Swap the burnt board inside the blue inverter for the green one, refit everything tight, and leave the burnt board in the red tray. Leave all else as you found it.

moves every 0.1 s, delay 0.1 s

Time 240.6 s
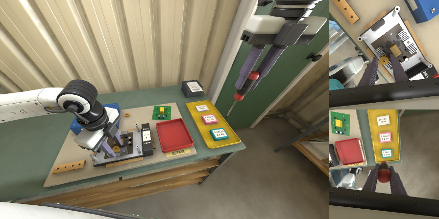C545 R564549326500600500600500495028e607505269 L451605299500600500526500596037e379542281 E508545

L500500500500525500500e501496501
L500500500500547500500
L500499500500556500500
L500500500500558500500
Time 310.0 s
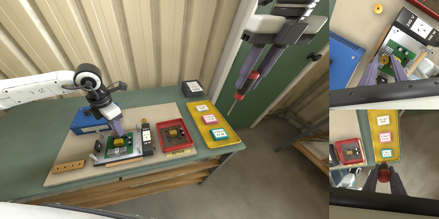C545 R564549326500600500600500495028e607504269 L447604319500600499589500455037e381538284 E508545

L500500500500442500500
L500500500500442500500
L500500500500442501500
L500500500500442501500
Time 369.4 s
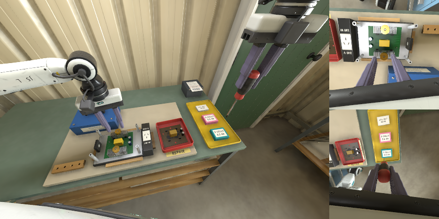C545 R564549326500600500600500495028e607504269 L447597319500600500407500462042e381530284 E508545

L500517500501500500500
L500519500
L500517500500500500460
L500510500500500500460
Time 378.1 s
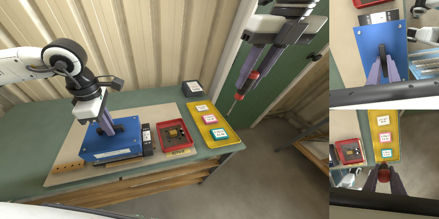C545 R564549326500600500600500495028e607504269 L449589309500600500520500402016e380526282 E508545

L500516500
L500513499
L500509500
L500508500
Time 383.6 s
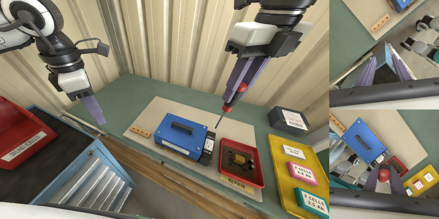C545 R546551311501600501595499530028e606504270 L444570312500600500561500421047e379520279 E508545

R467507472499482501500 L486493508501468500500
R475508478500486500500 L486494508501469500500
R486505488500492501500 L486494509500469500500
L486494508500468501500e498496495
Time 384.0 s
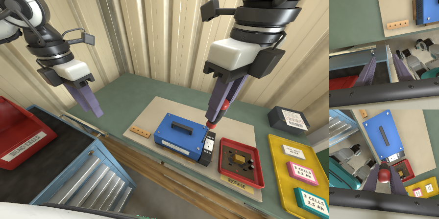C545 R532554298501600501584499555028e601502273 L437568316500600500591500459050e377520276 E508545

L486494508500468501500e498495495
L486494508500468500504
L486494508500468500500
L486494508500469500500
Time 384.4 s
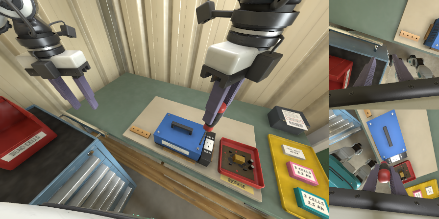C545 R531554297500600500583500556028e601502273 L431565319500600500600500508050e375519274 E508545

L486494508500469500500
L487494508500471501500
L492496505500482501500
hold
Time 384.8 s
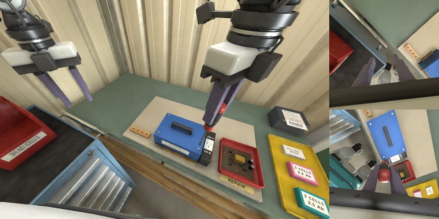C545 R531554297500600500583500556028e601502273 L425562323500600499585500552054e375519273 E508545

hold
L500500500501500500500
hold
hold
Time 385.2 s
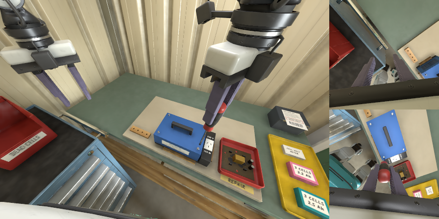C545 R531554297500600500583500556028e601502273 L424562323500600500582500557054e375519273 E508545

R500505499
R500510499
R500512499
R500512499
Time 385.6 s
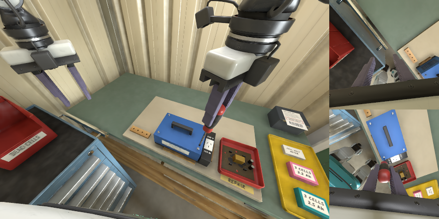C545 R531557297500600500583500556028e601503273 L424562323500600500582500557054e375519273 E508545

R500511500
R500508500500504499500
R500505500500525500500e499494497
R500504500500546500500e499489494
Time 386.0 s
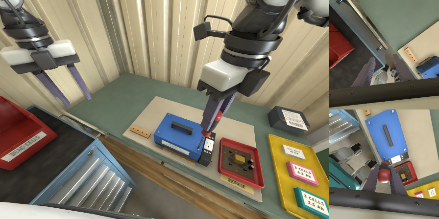C545 R531561297500600500584500554028e601505274 L424562323500600500582500557054e375519273 E508545

R501504500499556500500e499487493
R501504500499558500500e499487492
R501504499500558500500e499487492
R500504499500558500500e498487492
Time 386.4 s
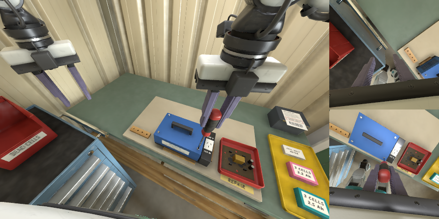C545 R531561297500600500598500479028e601499271 L424562323500600500582500557054e375519273 E508545

R500504499499559500500e497486491
R500504499499559500500e497486491
R500504499500558500500e497485490
R500504498500558501500e496485490
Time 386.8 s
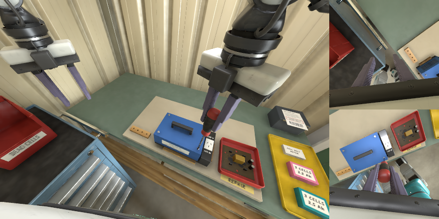C545 R531561297500600500546500411028e600492267 L424562323500600500582500557054e375519273 E508545

R500504499499558501500e495485490
R499504499499558500500e492484490
R499504499499558500500e491484489
R499504499500558501500e491484488
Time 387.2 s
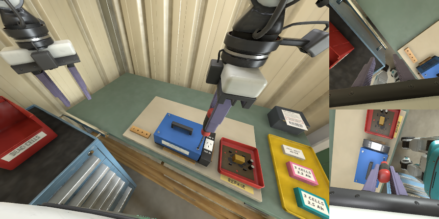C545 R531561297500600500460500408028e597485262 L424562323500600500582500557054e374519273 E508545

R499504499500559501500e489483487
R499504499500559501500e487483487
R499504499499558501500e485483487
R499504500499558501500e490490493
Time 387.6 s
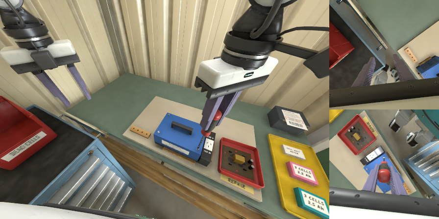C545 R531561297500600501404500473028e592477256 L424562323500600500582500557054e375519273 E508545

R499504499500558500500e497499500
R499504500500558500500e501503503
R499504500500559501500e500500501
R500504500500559501500e498499500
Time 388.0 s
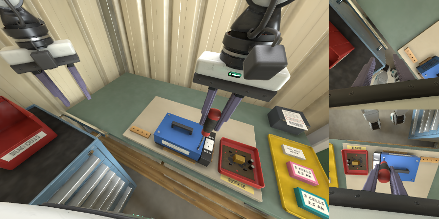C545 R531561297501600501418500557028e590475254 L424562323500600500582500557054e375519273 E508545

R500504500500558501500e497498499
R500504501499558501500e491493494
R500504501499558501500e483486489
R499503500500554500500e481485487
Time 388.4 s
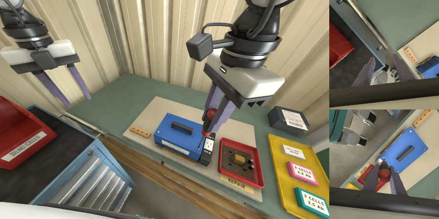C545 R531561297500600500492500600028e587473252 L424562323500600500582500557054e374519273 E508545

R499499499500530500500
R500494499500501500500
R500494499499473500500
R500497500499453500500
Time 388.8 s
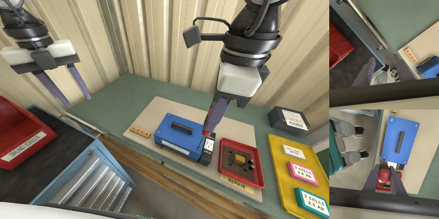C545 R531560297500600501536499593028e583469248 L424562323500600500582500557054e375519273 E508545

R500500500500445500500
R500500500500443500500
R500500499500443500500
R500500500500444500500e513516512
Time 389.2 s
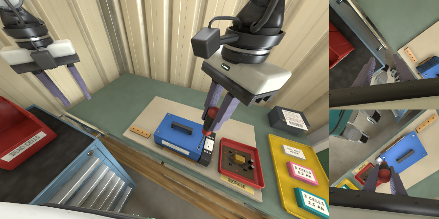C545 R530559297500600500449500586028e593478257 L424562323500600500582500557054e375519273 E508545

R500500500500443500500
R500500500500443500500
R501500500500443500500
R501500499499443500500e508516511
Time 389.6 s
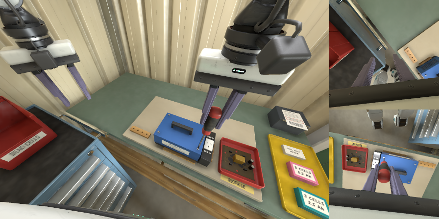C545 R531559297500600501404500526028e597484261 L424562323500600500582500557054e375519273 E508545

R500500500499443500500
R500500500500443500500
R501500500500443500500e505515509
R501500500500443500500e503511507
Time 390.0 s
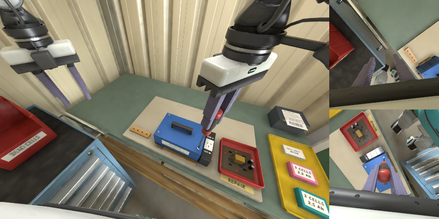C545 R531559297500600500418500443028e600492266 L424562323500600500582500557054e375519273 E508545

R500500500500443500500e502509506
R500500500499443500500
R500500501499443500500e501514509
R500500501500443500500
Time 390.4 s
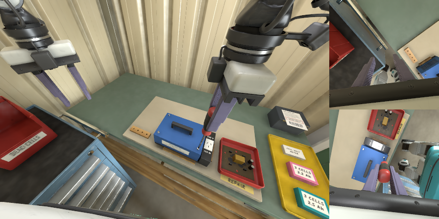C545 R531559297500600499503499400028e601499270 L424562323500600500582500557054e375519273 E508545

R500500500500443500500
R500500500500443500500e500513508
R499500501500443500500
R499501500500447499500
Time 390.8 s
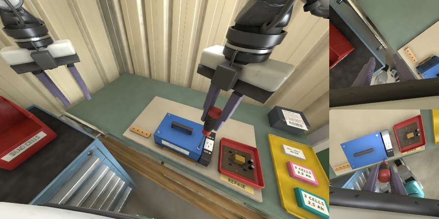C545 R531559297500600500571500430028e602503273 L424562323500600500582500557054e375519273 E508545

R500505500500467499500
R500509500500492500500
R500507500500523500500e502495496
R501505499500547500500e501488493
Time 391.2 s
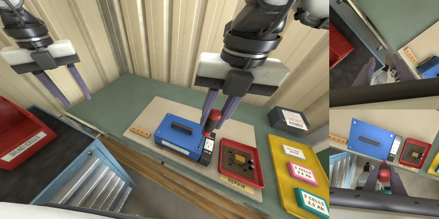C545 R531561297500600500596500472028e601508276 L424562323500600500582500557054e375519273 E508545

R501504499499557500500e501487492
R501504499499559500500e500488493
R500504499499559500500e500488493
R500504499500559500500e499487492
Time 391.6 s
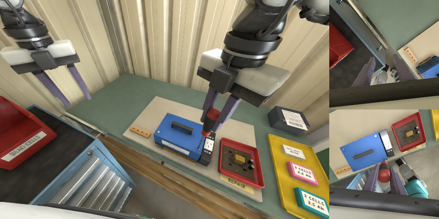C545 R531561297500600500548500413028e602502272 L424562323500600500582500557054e375519273 E508545

R500504499500560500500
R500504499499560500500
R500504499499559500500
R499504499500559500500
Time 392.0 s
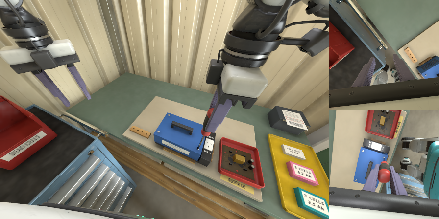C545 R531561297500600500462500407028e601496269 L424562323500600500582500557054e375519273 E508545

R499504499500559500500
R500504499500559501500
R500504500500560501500e495484489
R499504500499560501500e492482489
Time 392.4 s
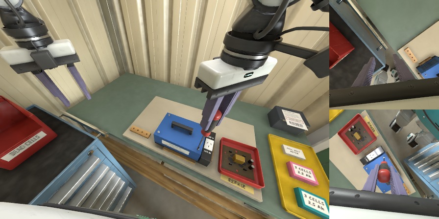C545 R531561297500600501404500471028e599490265 L424562323500600500582500557054e375519273 E508545

R499504500499559500500e491483489
R499504500500559500500e490483489
R499504500500559500500e489483488
R499504500500559500500e488482488
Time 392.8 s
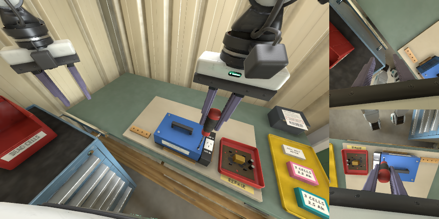C545 R531561297500600500417500556028e595482260 L424562323500600500582500557054e375519273 E508545

R500504500500560501500e487483487
R500504500500560501500e485482486
R500504500500559500500e482483486
R500504500499555500500e481484486
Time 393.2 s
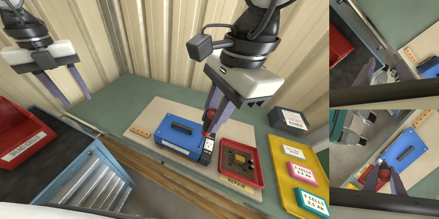C545 R531561297500600501492499600028e589475254 L424562323500600500582500557054e374519273 E508545

R500504500499535500500
R500504500500513500500
hold
hold
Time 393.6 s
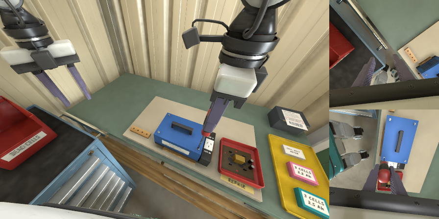C545 R531561297501600501543499590028e584470250 L424562323500600500582500557054e375519273 E508545

R500499500499497500500
R500494500499490500500
R500494499499471500500
R500497499500453501500
